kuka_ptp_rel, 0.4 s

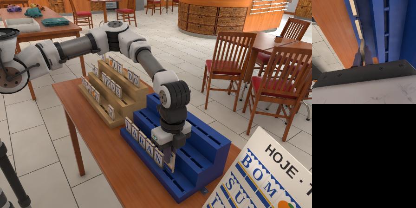R joints -7 100 99 106 83 79 -8, 583 -348 106, 0 0 -100, 100 0 0, 7. Torso joints 661. Base. Camera 269 -709 592, 49 69 -52, 82 -57 2

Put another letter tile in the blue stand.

PTP_REL {A1 0.75, A2 -2.53, A3 3.29, A4 -0.44, A5 3.27, A6 -2.49, A7 -0.56}
GRIP(0.3)
